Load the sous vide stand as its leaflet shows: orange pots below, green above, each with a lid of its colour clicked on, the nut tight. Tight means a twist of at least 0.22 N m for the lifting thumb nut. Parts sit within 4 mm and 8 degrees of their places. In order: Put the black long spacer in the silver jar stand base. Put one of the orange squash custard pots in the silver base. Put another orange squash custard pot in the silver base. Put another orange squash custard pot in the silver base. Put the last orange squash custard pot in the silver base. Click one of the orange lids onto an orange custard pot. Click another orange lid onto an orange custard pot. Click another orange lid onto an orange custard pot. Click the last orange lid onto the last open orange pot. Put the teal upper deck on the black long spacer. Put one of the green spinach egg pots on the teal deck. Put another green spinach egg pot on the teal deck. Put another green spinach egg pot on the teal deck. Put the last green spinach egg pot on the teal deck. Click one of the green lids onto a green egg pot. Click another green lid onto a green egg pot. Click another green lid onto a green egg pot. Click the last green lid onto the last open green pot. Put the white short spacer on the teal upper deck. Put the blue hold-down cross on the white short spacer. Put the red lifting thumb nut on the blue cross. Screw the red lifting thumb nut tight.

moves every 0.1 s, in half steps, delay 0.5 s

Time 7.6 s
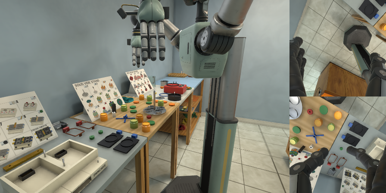C516 R491519472499600500506500400035t500472645i523597634m500525647r477597634e509432545 L504504376499600500496500600126t500576645i523426647m500426647r477426647e581426368

R451562569498478513500
R446570580497476514500
R448570581496476516500e490532569 L503498504
R447570583496474516500e493536571
R446570580496474516500e494544573
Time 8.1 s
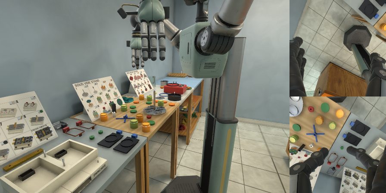C516 R488523476496600499511500401035t500472645i523597634m500526647r477597634e507435551 L504504376499600500496500600126t500576645i523426647m500426647r477426647e581426368

R443574581495474515500e496552579
R442572583493476514500e502554580
R444570584493476514500e508556581
R443572585493474514500e512576587
R443570581493474514500e517600594
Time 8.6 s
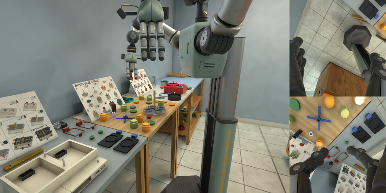C516 R472543498484599494534500406035t500472645i523597634m500526647r477597634e504445570 L504504376499600500496500600126t500576645i523426647m500426647r477426647e581427368

R445572582491476513500e524600584
R443574585491476513500e532594574
R442572583491474513500e531580558
R447568578491476513500e522562536
R449564575489478512500e514546521
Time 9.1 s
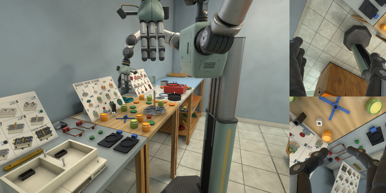C516 R456563519475595483556499417035t500472645i523597634m500526647r477597634e506465593 L504504376499600500496500600126t500576645i523426647m500426647r477426647e581427368

R458552560491482509500e506536510
R474532538495486506500e502532505
R488514519
R497502505
hold
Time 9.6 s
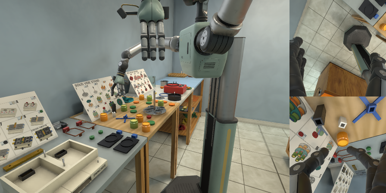C516 R440583541471590468573500432035t500472645i523597634m500526647r477597634e513484607 L504504377499600500496500600126t500576645i523426647m500426647r477426647e581427368

hold
hold
hold
R502498496
R503498495
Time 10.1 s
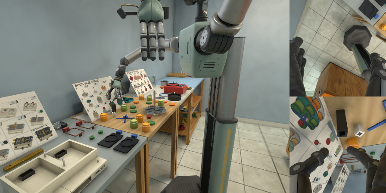C516 R435590548471588462579500438035t500472645i523597634m500526647r477597634e514488608 L504504377499600500496500600126t500576645i523426647m500426647r477426647e581426368

R502498496
hold
hold
hold
R511514501500502500500
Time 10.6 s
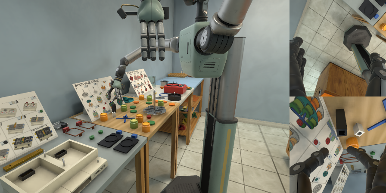C516 R435590547471588462579500438035t500472645i523597634m500526647r477597634e513488607 L504504377499600500496500600126t500576645i523426647m500426647r477426647e581426368

R520532501499504502500
R521546502499504502500
R515550501500504500500
R509542500
R504528500
R503512499
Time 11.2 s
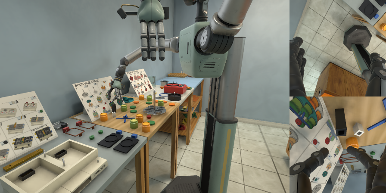C516 R436592547470588463578500437035t500472645i523597634m500526647r477597634e514490608 L504504376499600500496500600126t500576645i523426647m500426647r477426647e581426368

hold
hold
hold
hold
hold
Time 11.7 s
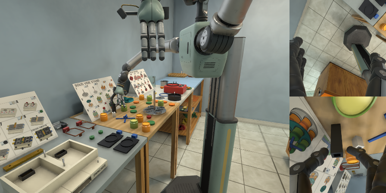C516 R438603547469588463577500436035t500472645i523597634m500526647r477597634e513495607 L504504377499600500496500600126t500576645i523426647m500426647r477426647e581426368

hold
R501498503
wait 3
Rt500503500m500497500
Rt500505500m500495500
hold
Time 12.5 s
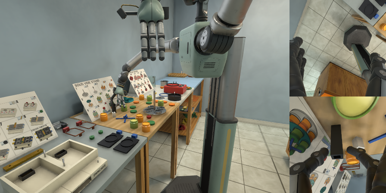C516 R438603548469588463577500436035t500472645i523597634m500526647r477597634e513495607 L504504377499600500496500600126t500576645i523426647m500426647r477426647e581426368

Rt500504500m500495500
Rt500504500m500495500
Rt500504500m500495500
Rt500504500m500495500
Rt500499500m500499500
Rt500505499i500504496m500491497r500504496
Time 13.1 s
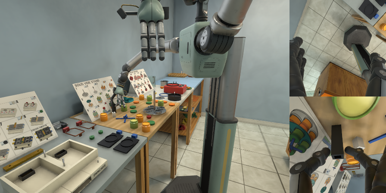C516 R438603548469588463577500436027t500476645i523597634m500521647r477597634e513495607 L504504377499600500496500600126t500576645i523426647m500426647r477426647e581426368

Rt500510496i500501499m500483493r500501499
Rt500515494i500498502m500478490r500498502
Ri500495503r500495503
R503486499t500515495i500495503m500479491r500495503
R503464499i500495503r500495503
R513438500499492502500i500493504r500493504
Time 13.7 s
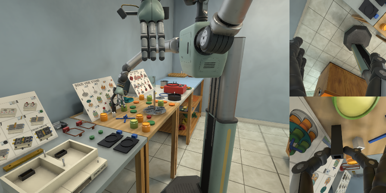C516 R438603548469588463577500436020t500479645i523597634m500517647r477597634e513495607 L504504377499600500496500600126t500576645i523426647m500426647r477426647e581426368

R535416502500478500500i500493504r500493504e528454523
R558416505500462500500i500493504m500478490r500493504e540460532
R578426506502448501500i500493504r500493504e546478533
R591438506500440500500i500493503r500493503e543478526
R595444503501438498500
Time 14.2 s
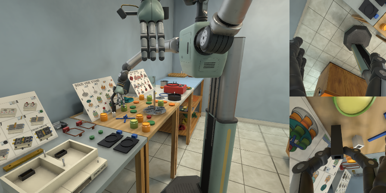C516 R439598548469588463577500436017t500481644i523591638m500516646r477591638e516492609 L504504377499600500496500600126t500576645i523426647m500426647r477426647e581426368

R595446503501436498500
R595448503501434498500e524488514
R595448503501434498500
R596448502501436498500
R596446502501436498500
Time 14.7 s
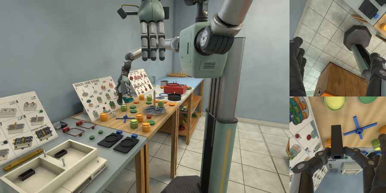C516 R458578549487588454597501474017t500481645i523580644m500516646r477580644e528483618 L504504377499600500496500600126t500576645i523426647m500426647r477426647e581427368

R597446502501434498500
R598446501501434498500e501464494
R597448500501436498500e498460490
R597452500501436498500e496466489
R597462500501436498500e495468488
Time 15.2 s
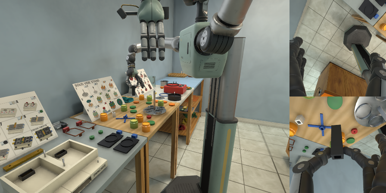C516 R483564550515588455594501533017t500481645i523578645m500516646r477578645e535479621 L504504377499600500496500600126t500576645i523426647m500426647r477426647e581427368

R585480501501444498500e493466487
R558506500501460498500e487474486
R534516499499476497500e487488491
hold
hold
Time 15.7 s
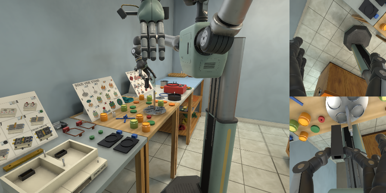C516 R510551551538588472559501581017t500481645i523578645m500516646r477578645e537471620 L504504377499600500496500600126t500576645i523426647m500426647r477426647e581427368

hold
hold
hold
hold
R504500500
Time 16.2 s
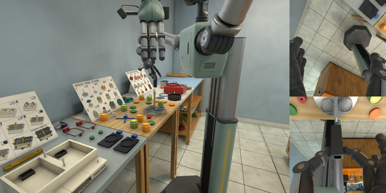C516 R520551551544588482537500593017t500481645i523578645m500516646r477578645e535468618 L504504376499600500496500600126t500576645i523426647m500426647r477426647e581427368

hold
hold
hold
R496512503
R493526505
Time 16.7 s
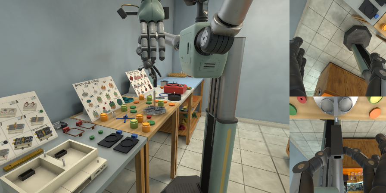C516 R520551551545588482537500593017t500481645i523578645m500516646r477578645e535468619 L504504377499600500496500600126t500576645i523426647m500426647r477426647e581427368

R495528504
R499522502
R503512499
hold
hold
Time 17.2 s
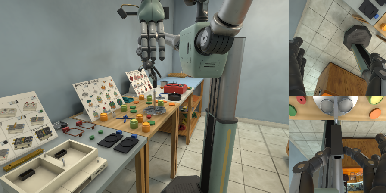C516 R520554551545588482537500593017t500481645i523578645m500516646r477578645e534469618 L504504376499600500496500600126t500576645i523426647m500426647r477426647e581427368

R502498501
R502502501
R502520501
R502542501
R501566503
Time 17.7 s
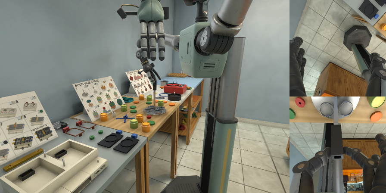C516 R519557551545588482537500593017t500481645i523578645m500516646r477578645e533470618 L504504377499600500496500600126t500576645i523426647m500426647r477426647e581427368

R500586500501500503500
R500596500
R502600501e471556492
R504596502e477568493
R504590502e482566491
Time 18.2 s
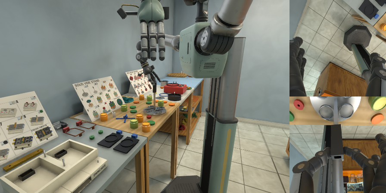C516 R519566552545588482537500593017t500481645i523578645m500516646r477578645e530474617 L504504376499600500496500600126t500576645i523426647m500426647r477426647e581427368

R504574502e485552495
R502554501e490538493
R502528501e497522496
R504510502
R504504502
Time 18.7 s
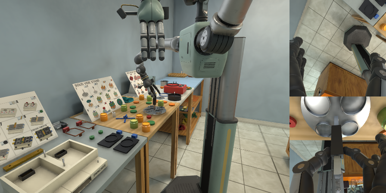C516 R519592552544588482536500593017t500481645i523578645m500516646r477578645e523488615 L504504376499600500496500600126t500576645i523426647m500426647r477426647e581427368

Rm500479491
Rm500484494
Rt500505500i500499501m500492498r500499501
Rt500483506i500498501m500509503r500498501
Rt500460506i500497502m500534506r500497502
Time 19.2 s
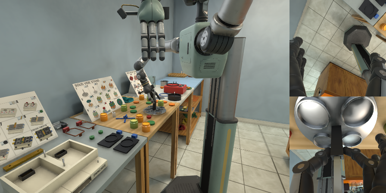C516 R519599552544588482537501593017t500481645i523578645m500516646r477578645e522493614 L504504376499600500496500600126t500576645i523426647m500426647r477426647e581427368

Rt500453502i500497502m500553502r500497502
Rt500456495m500547498
Rt500474494
Rt500485495i500499500m500513496r500499500
hold
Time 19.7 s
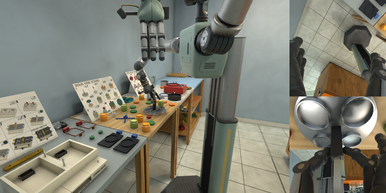C516 R519600552544588482537500593039t500469650i523576646m500525649r477576646e522494614 L504504376499600500496500600126t500576645i523426647m500426647r477426647e581427368

R502494501t500497499i500498500m500501499r500498500
R500474500t500503499i500495500m500496499r500495500
R492456498t500507500i500492500m500492500r500492500
R456456489503504504500t500510499i500490499m500491499r500490499
R418466476504506509500t500509499i500490499m500490499r500490499
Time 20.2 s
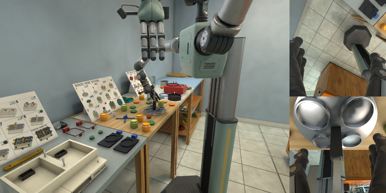C516 R519600552544588482536500593126t500427646i523574647m500573647r477574647e522494614 L504504376499600500496500600126t500576645i523426647m500426647r477426647e581427368

R396484461507508513500t500508499i500490499m500489499r500490499e439482451
R389500450508510515500t500507500i500490500m500489500r500490500e432486441
R386506446507510517500t500506500i500489500m500489500r500489500
R387508445507510517500t500507499i500488500m500489500r500488500
R392508447509510518500t500507499i500488500m500489500r500488500
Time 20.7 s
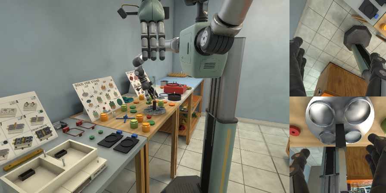C516 R510591549540590483539500592109t500436645i523562647m500562647r477562647e519490612 L505504377499600500496500600126t500576645i523426647m500426647r477426647e581427368

R390508447509510518500t500508499i500495500m500495500r500495500
R392510447509510518500t500509500i500495500m500495500r500495500
R389510448509510518500t500509500
R388510447509512518500t500500501i500498500m500498500r500498500
R391510449509512518500t500504500i500495500m500495500r500495500
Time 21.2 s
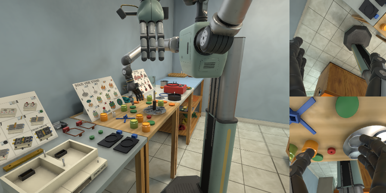C516 R478593535525596487547499588083t500445645i523546646m500546646r477546646e502488594 L504504376499600500496500600126t500576645i523426647m500426647r477426647e581426368

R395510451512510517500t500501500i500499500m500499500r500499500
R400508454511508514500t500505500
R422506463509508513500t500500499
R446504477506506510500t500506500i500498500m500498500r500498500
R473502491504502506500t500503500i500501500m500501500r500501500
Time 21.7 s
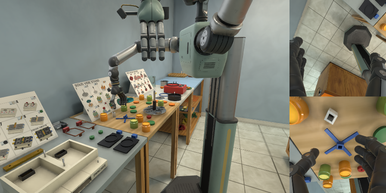C516 R446596521510599494556500583071t500452645i523541646m500541646r477541646e490491569 L504504376499600500496500600126t500576645i523426647m500426647r477426647e581426368

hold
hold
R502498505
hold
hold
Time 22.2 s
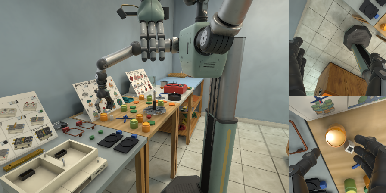C516 R427598511501600500560499580065t500457645i523539646m500539646r477539646e486495546 L504504376499600500496500600126t500576645i523426647m500426647r477426647e581426368

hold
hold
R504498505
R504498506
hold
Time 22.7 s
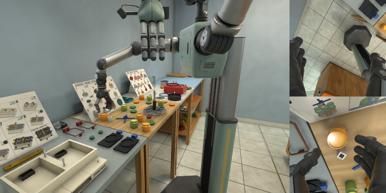C516 R427598512500600501560500580065t500457645i523541646m500540646r477541646e486495546 L504504376499600500496500600126t500576645i523426647m500426647r477426647e581426368

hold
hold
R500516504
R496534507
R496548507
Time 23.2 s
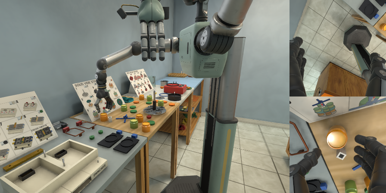C516 R427598512500600501560500580065t500457645i523541646m500540646r477541646e486495546 L504504376499600500496500600126t500576645i523426647m500426647r477426647e581426368

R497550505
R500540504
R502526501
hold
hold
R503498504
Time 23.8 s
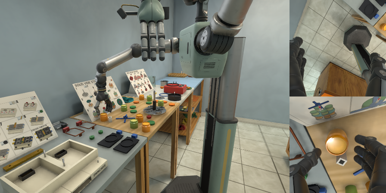C516 R425606513500600501560499580065t500457645i523541646m500540646r477541646e486502542 L504504376499600500496500600126t500576645i523426647m500426647r477426647e581426368

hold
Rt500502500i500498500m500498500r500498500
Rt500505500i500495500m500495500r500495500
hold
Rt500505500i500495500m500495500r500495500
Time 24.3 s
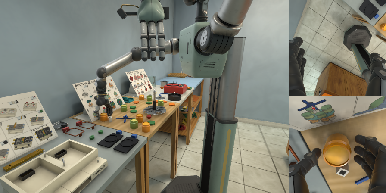C516 R425611513500600501560500580065t500457645i523541646m500540646r477541646e487505540 L504504376499600500496500600126t500576645i523426647m500426647r477426647e581426368

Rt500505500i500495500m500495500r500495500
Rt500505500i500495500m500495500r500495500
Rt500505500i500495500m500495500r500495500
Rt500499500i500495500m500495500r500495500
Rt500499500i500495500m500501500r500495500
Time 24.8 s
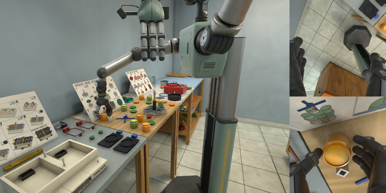C516 R425611513500600501560500580057t500462645i523536646m500536646r477536646e487505540 L504504376499600500496500600126t500576645i523426647m500426647r477426647e581426368

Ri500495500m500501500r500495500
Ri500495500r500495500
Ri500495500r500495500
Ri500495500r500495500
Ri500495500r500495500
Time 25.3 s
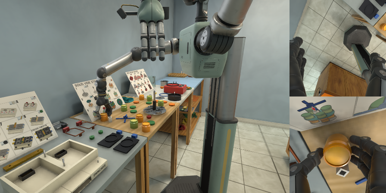C516 R425611513500600501560500580051t500463645i523529646m500532647r477529646e487505540 L504504376499600500496500600126t500576645i523426647m500426647r477426647e581426368

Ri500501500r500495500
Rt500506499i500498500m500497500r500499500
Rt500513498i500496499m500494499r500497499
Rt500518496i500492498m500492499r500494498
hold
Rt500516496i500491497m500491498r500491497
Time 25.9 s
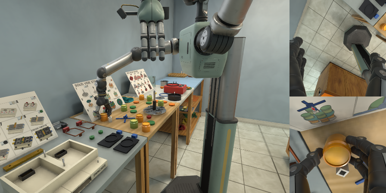C516 R425611513500600501560500580053t500463645i523524647m500534647r477522647e487505540 L504504376499600500496500600126t500576645i523426647m500426647r477426647e581426368

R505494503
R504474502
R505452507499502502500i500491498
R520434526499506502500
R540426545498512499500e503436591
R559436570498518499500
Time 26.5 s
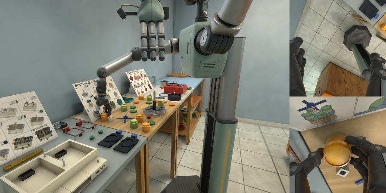C516 R425611513500600501560500580048t500466645i523523646m500532646r477522646e487505540 L504504376499600500496500600126t500576645i523426647m500426647r477426647e581426368

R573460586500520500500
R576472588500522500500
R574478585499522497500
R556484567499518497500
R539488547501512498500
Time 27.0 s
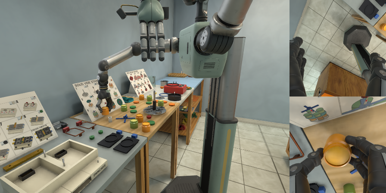C516 R431597519499600500565501576048t500466645i523523647m500532646r477522646e488491562 L504504376499600500496500600126t500576645i523426647m500426647r477426647e581426368

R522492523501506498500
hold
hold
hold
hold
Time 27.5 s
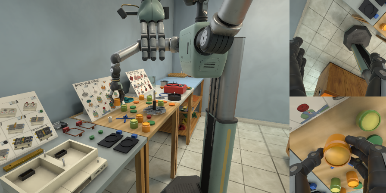C516 R448591540499600500578501562048t500466645i523523647m500532646r477522646e498487587 L504504377499600500496500600126t500576645i523426647m500426647r477426647e581427368

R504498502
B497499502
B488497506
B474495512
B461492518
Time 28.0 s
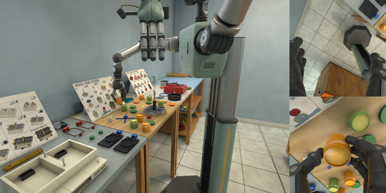C516 R450590542500600500579500561048t500466645i523523647m500532646r477522646e498487588 L504504376499600500496500600126t500576645i523426647m500426647r477426647e581426368

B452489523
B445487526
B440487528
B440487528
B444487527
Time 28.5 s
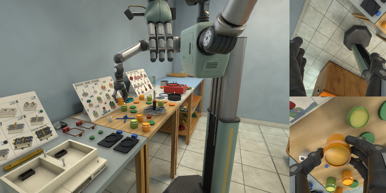C516 R457591539500600500577499564048t500466645i523523647m500532646r477522646e505487588 L516505376500600500492500600126t500576645i523426647m500426647r477426647e596427370

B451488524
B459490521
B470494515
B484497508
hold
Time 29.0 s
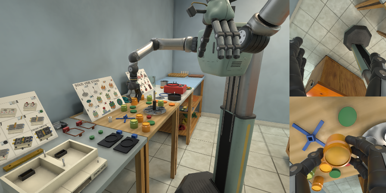C516 R484590535499600500570500571048t500466645i523523647m500532646r477522646e525487587 L561504378499600500482500598126t500576645i523426647m500426647r477426647e637426380

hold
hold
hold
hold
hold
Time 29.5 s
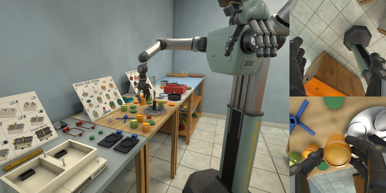C516 R496590534499600500567500575048t500466645i523523647m500532646r477522646e534487587 L580504381499600500478500597126t500576645i523426647m500426647r477426647e655426386

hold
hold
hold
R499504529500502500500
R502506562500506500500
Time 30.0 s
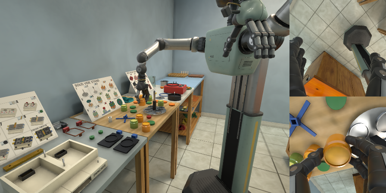C516 R495590533500600500567500575048t500466645i523523647m500532646r477522646e534487588 L579504380499600500478500597126t500576645i523426647m500426647r477426647e656427386

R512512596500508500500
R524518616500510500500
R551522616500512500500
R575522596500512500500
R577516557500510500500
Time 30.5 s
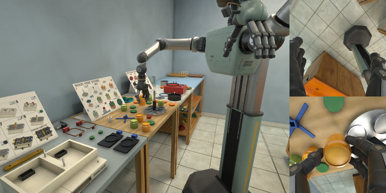C516 R495591539500600501568500573048t500466645i523523647m500532646r477522646e536487592 L578504380500600500478500597126t500576645i523426647m500426647r477426647e656427386

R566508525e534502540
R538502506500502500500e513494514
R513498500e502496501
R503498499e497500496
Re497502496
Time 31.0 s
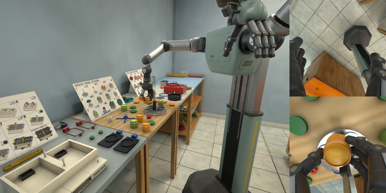C516 R509597565500600500575500566048t500466645i523523647m500532646r477522646e550490615 L579504381499600500478500597126t500576645i523426647m500426647r477426647e656427386

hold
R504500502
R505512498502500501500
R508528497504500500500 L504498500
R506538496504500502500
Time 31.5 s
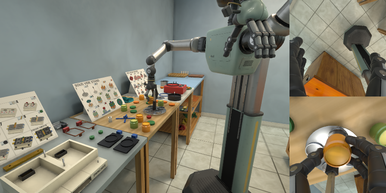C516 R513597565500600500576500565048t500466645i523523647m500532646r477522646e552490617 L578504380499600500478500597126t500576645i523426647m500426647r477426647e655426386

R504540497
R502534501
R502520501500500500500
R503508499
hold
